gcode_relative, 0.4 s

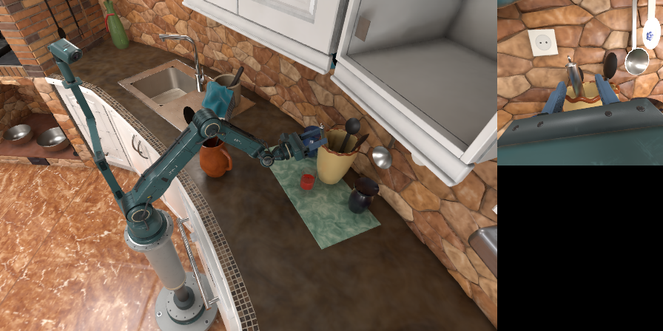R 667 -190 239, 88 -37 30, -42 -90 10, 55. Camera -35 -649 921, 42 54 -73, 79 -62 0

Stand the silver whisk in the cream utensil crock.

G91 G1 X-21.9 Y13.3 Z-1.7 A1.8 B20.9 C2.7 S61.6
